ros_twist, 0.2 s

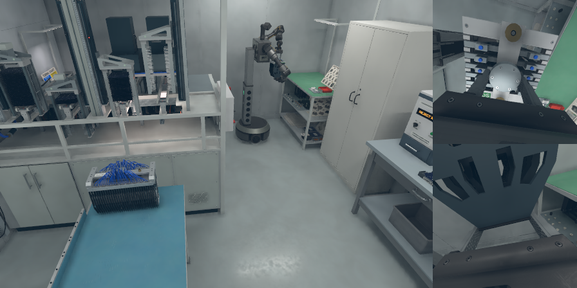R 334 17 96, -2 98 -20, 100 2 -1, 97. L 333 102 375, -1 0 -100, 100 3 -1, 62. Base. Camera -967 -3735 1252, 8 86 -51, 99 -10 -1

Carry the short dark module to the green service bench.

right_twist: {linear: {x: 0.000, y: 0.000, z: 0.000}, angular: {x: 0.00, y: 0.00, z: 0.00}}
right_gripper: {position: 0.087}
left_twist: {linear: {x: 0.000, y: 0.000, z: 0.000}, angular: {x: 0.00, y: 0.00, z: 0.00}}
left_gripper: {position: 0.052}
cmd_vel: {linear: {x: 0.218, y: 0.000}, angular: {z: 0.01}}
